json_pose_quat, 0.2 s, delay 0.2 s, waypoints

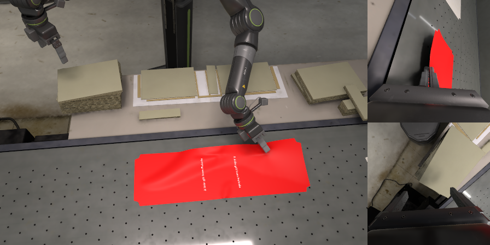R 589 57 230, 0 0 -100, 0 100 0, 110. L 322 785 24, -6 73 -68, 49 61 62, 2. Camera 867 871 919, -42 -35 -84, -64 77 0
{"right": {"position": [0.589, 0.057, 0.230], "rotation": [0.001, 0.000, -1.000, 0.001], "gripper": 0.110}, "left": {"position": [0.322, 0.785, 0.024], "rotation": [0.129, -0.223, -0.889, -0.379], "gripper": 0.002}}

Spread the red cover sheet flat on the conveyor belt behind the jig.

{"right": {"position": [0.590, 0.057, 0.230], "rotation": [0.000, -0.001, -1.000, 0.000]}, "left": {"position": [0.323, 0.784, 0.025], "rotation": [0.135, -0.224, -0.887, -0.380], "gripper": 0.000}}
